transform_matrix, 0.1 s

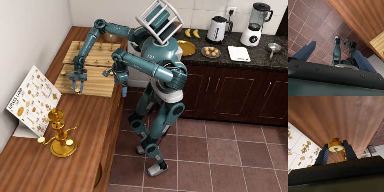R 549 -174 140, 27 46 -84, -85 53 1, 40. L 382 228 443, 0 0 -100, 0 -100 0, 110. Base. Camera 750 1256 1407, -33 -65 -68, -91 41 4
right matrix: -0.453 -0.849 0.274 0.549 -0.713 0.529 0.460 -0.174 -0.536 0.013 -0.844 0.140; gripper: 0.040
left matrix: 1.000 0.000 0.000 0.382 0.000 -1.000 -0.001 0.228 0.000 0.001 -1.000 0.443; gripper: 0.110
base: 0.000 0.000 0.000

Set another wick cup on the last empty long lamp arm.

right matrix: -0.434 -0.862 0.262 0.568 -0.725 0.506 0.467 -0.113 -0.536 0.013 -0.844 0.153; gripper: 0.031
left matrix: 1.000 0.000 -0.001 0.382 0.000 -1.000 -0.001 0.228 -0.001 0.001 -1.000 0.443
